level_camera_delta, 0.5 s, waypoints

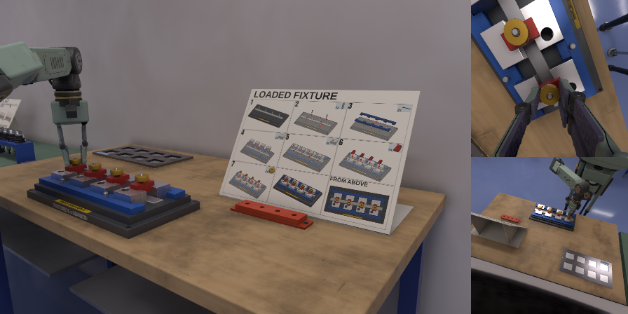R -426 205 951, 0 100 0, -90 0 -44, 28. Base. Camera 1164, 0 22 98, 100 2 0

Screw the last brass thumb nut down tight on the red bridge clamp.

R500499501500385500510 B500500500
